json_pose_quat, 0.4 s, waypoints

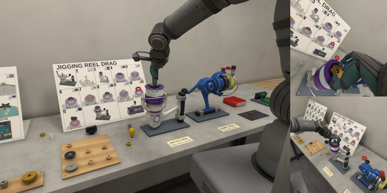R 466 206 197, 4 1 -100, 97 -26 3, 17, tips 13 18 91, 14 58 92, 5 37 56. Base. Camera -198 400 390, 92 -22 -33, -23 -97 -1
{"arm": {"position": [0.466, 0.206, 0.197], "rotation": [0.008, 0.793, 0.609, 0.017], "gripper": 0.017, "thumb": [0.013, 0.018, 0.091], "index": [0.014, 0.058, 0.092], "middle": [0.005, 0.037, 0.056]}, "base": [0.000, 0.000, 0.000]}

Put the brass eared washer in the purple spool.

{"arm": {"position": [0.466, 0.206, 0.195], "gripper": 0.015, "thumb": [0.012, 0.019, 0.090], "index": [0.014, 0.057, 0.091]}}
